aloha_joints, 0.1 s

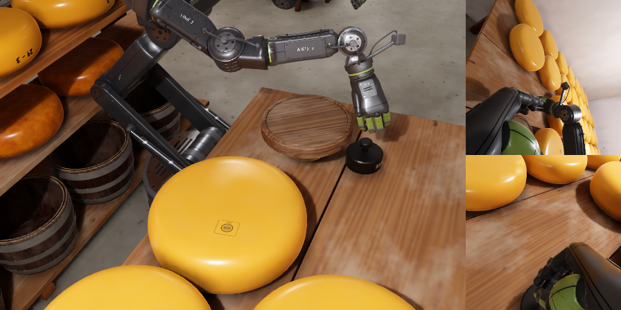R joints 69 16 -52 46 33 -77 89, 710 -212 149, 16 36 -92, 50 -83 -24, 0, tips 15 41 123, 21 56 126, 4 55 125, -13 60 123, -29 61 110. L joints 37 26 -15 107 -100 60 -95, 521 53 380, -9 -99 9, -90 12 41, 96, tips 15 12 123, 21 -106 124, 4 -106 125, -13 -107 122, -28 -104 102. Torso joints 316. Camera 856 -1217 883, -39 66 -64, 89 44 -8
[0.644, 0.453, -0.266, 1.859, -1.746, 1.054, -1.654, 1.00, 0.015, 0.012, 0.123, 0.021, -0.106, 0.124, 0.004, -0.106, 0.125, -0.013, -0.107, 0.122, -0.028, -0.104, 0.102, 1.209, 0.280, -0.916, 0.802, 0.569, -1.350, 1.559, 0.00, 0.015, 0.041, 0.123, 0.021, 0.056, 0.126, 0.004, 0.055, 0.125, -0.013, 0.060, 0.123, -0.029, 0.061, 0.110, 0.316]

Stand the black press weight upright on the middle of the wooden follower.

[0.644, 0.453, -0.265, 1.859, -1.746, 1.054, -1.654, 1.00, 0.015, 0.012, 0.123, 0.021, -0.106, 0.124, 0.004, -0.106, 0.125, -0.013, -0.107, 0.122, -0.028, -0.104, 0.102, 1.185, 0.304, -0.917, 0.850, 0.564, -1.367, 1.570, 0.52, 0.015, 0.013, 0.124, 0.022, 0.079, 0.126, 0.004, 0.078, 0.126, -0.013, 0.077, 0.122, -0.028, 0.080, 0.110, 0.316]
